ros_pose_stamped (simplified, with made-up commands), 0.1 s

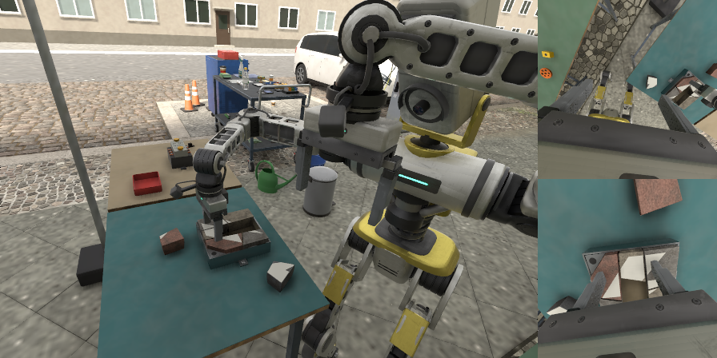R 362 -396 78, 0 0 -100, -27 -96 0, 76. L 402 -27 373, 0 0 -100, 0 -100 0, 110. Base. Camera 721 123 582, -66 -58 -48, -68 73 5
right_pose: {position: {x: 0.3615, y: -0.3965, z: 0.0785}, orientation: {x: 0.991, y: -0.137, z: -0.002, w: 0.001}}
right_gripper: {position: 0.0759}
left_pose: {position: {x: 0.4025, y: -0.0266, z: 0.3733}, orientation: {x: 1.000, y: 0.000, z: 0.000, w: 0.000}}
left_gripper: {position: 0.1100}
base: {forward: 0.0000, left: 0.0000, turn_left: 0.000}

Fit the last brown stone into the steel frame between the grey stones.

right_pose: {position: {x: 0.4030, y: -0.4401, z: 0.0765}, orientation: {x: 0.996, y: -0.094, z: -0.002, w: 0.002}}
left_pose: {position: {x: 0.4026, y: -0.0264, z: 0.3733}, orientation: {x: 1.000, y: 0.000, z: 0.000, w: 0.000}}
base: {forward: -0.0001, left: 0.0000, turn_left: 0.000}
